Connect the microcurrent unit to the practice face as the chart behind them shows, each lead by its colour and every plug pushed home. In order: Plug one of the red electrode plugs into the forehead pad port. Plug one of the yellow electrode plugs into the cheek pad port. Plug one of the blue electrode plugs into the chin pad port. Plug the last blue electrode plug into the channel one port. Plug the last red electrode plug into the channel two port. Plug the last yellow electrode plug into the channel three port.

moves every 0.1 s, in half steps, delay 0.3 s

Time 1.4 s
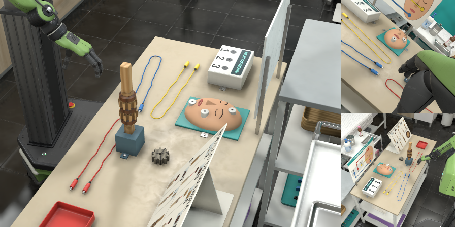C540 R430742602500600500598500481096t515488623i521606624m504606625r487607622e361637610

hold
Rm500498500
Ri498500500m500481499r500489501
Ri496500500m500456485r500458494
Ri495500500m502444462r502436467
Rm502458456r503448447
Ri498500500m502481468r502476456
Rr501496478
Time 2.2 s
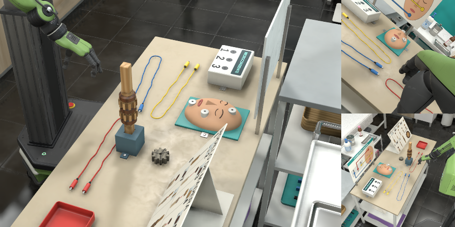C540 R430742602500600500598500481081t515488623i517606624m504562610r488564614e361637610

Rm500499494r500499493
Rt500501500i500499500m500500495r500500495
R501498490t500509501i499491501r500501496
R501496472t500513501i500488501
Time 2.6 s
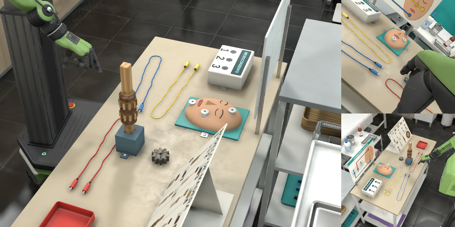C540 R430742602500600500598500481072t515488623i516605624m506543579r490539570e361637610

R501492450498500500500t500514500i500485496
R501486432t500512494i500486490
R503478416496502500500t500513486i501486483
R500472405t501511484i501489487
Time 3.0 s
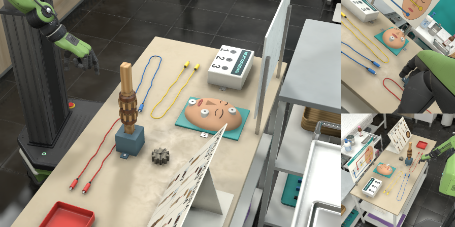C540 R430741598500600500598500481056t515498624i515595625m506543574r490540566e362636609

R498464403496502502500t501510488i501490493
R494458403494502501500t501512494i501490498
R492456405494502499500t501510498i501494500
R489452408494502499500t500505499i500495500
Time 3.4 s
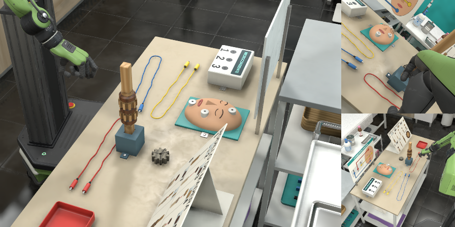C540 R430735577500600497598499480029t516515609i516575608m506543574r490540566e369630606

R487446412496504502500t500499500i500499500
R487440414494504501500t500501498i501494497m500500499r500500499
R484436418494504499500t500499500i500498500m500500501r500500501
R484432422494504499500t500504500m500500501r500500501
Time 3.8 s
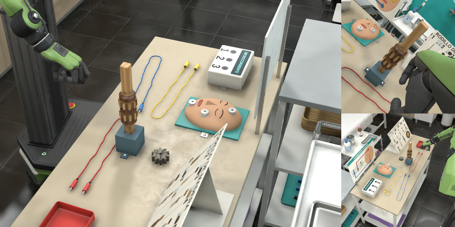C540 R428724556500600494598499478017t517524607i517568608m506543574r490540566e375626604

R482428426492504501500t500502500i500499500m500500501
R479426429492506501500t501509497i502492496m500500498r500500498
R479422433492506501500t500502500i500501500m500501500r500500499
R476420439492506501500t500503500i500498500m500500499r500500499
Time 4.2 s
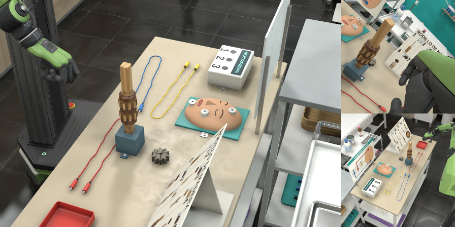C540 R425710539500599489597498476014t517526606i517566608m506543574r490540567e379622603

R479428450492504501500t500498502i499505502m500500501r500500501
R484444464494504501500
R490466479
R495486491498502500500
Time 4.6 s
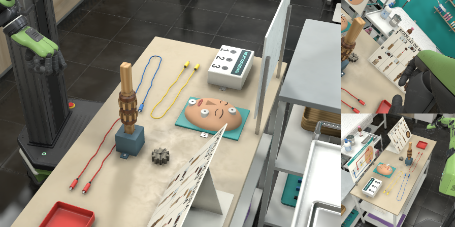C540 R420693525499599484596497472009t517529606i518564607m506543573r490540565e383619602

hold
hold
hold
B500500506
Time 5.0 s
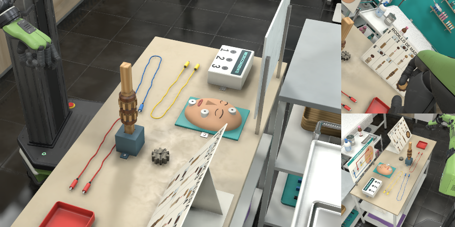C540 R419689522498598482596496471012t517528607i518566607m506543574r490540566e384619602

B500500521
R504500502 B500500539
R510500503 B500500551
B500500552
B500500543
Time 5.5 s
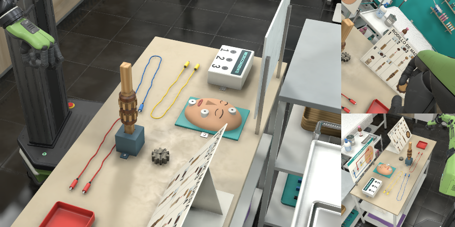C540 R424689523499598482596496473012t517528607i518566607m506543574r490540566e387619602

R496498502 B500500525
hold
R490500499
hold
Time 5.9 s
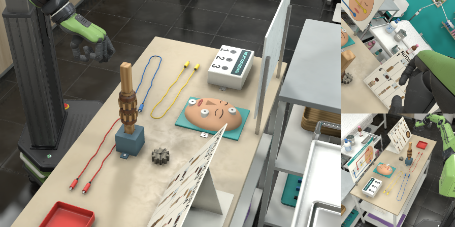C540 R457689533501598482599497488012t517528607i518566607m506543574r490540566e408619605

R500498500
hold
hold
hold
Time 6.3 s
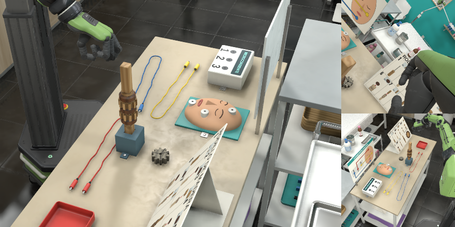C540 R456689533502598482599496489012t517528607i518566607m506543574r490540566e407619605

hold
hold
R500504500
R502510502e500512500
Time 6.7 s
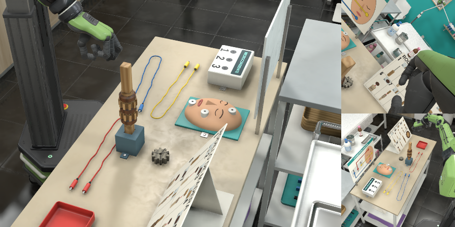C540 R456689533502598482599496489012t517528607i518566607m506543574r490540566e407619605

R500518502e500522500
R500526500e502530500
R500534500e500536500
R500540500e500540500
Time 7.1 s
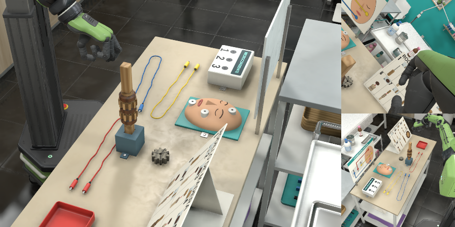C540 R456690533502598482599496488012t517528607i518566607m506543574r490540566e407619605

R500546500e498542500
R500552500e498546500
R500550500e498546500
R500546500e500544500
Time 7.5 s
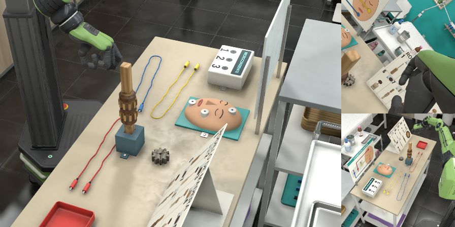C540 R456699533502598482599496488012t517528607i518566607m506543574r490540566e407629605

R500546500e500544500
R502548500e500546500
R502546500e500544500
R500544498e500544500
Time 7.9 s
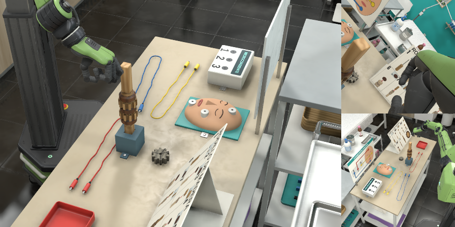C540 R456709533502598482599496488012t517528607i518566607m506543574r490540566e407639605

R500542498e500544500
R500544500e500544500
R500546500e500544500
R500546500e500546500
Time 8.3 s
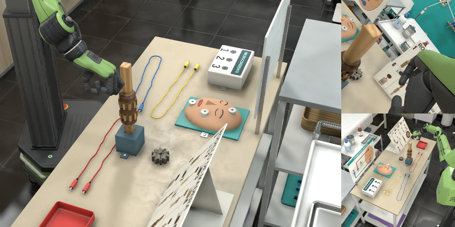C540 R456719533502598482599496488012t517528607i518566607m506543574r490540566e407649605

R500546500e500544500
R500546500e500544500
R500546500e500544500
R500546498e500544500
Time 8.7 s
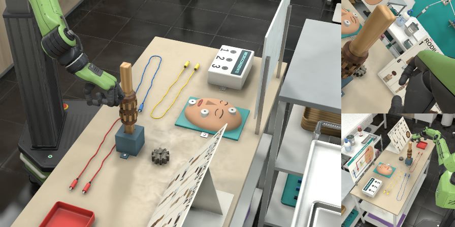C540 R456729533502598482599496488012t517528607i518566607m506543574r490540566e407659605

R500546498e500544500
R500544500e500544500
R500546500e500544500
R502546500e500544500
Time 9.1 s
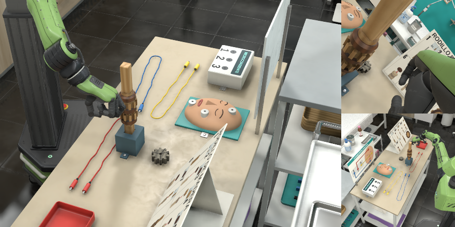C540 R456739533502598482599496488012t517528607i518566607m506543574r490540566e407669605

R502546500e500544500
R500544498e500544500
R500544498e500544500
R500544500e500544500
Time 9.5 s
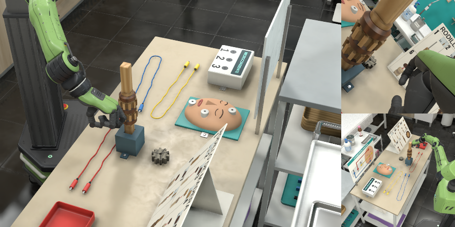C540 R456749533502598482599496488012t517528607i518566607m506543574r490540566e407679605

R500546500e500544500
R500544500e500544500
R500542500e500544500
R500534500e502542500
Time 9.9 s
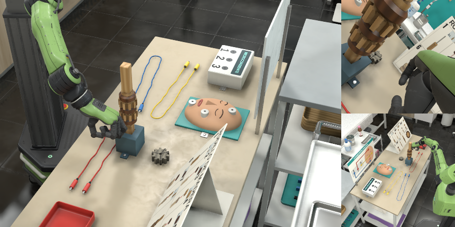C540 R456759533502598482599496488012t517528607i518566607m506543574r490540566e407689605

R500526500e502532500
R500518500e502520500
R500510502e500512500
R500504502e500504500
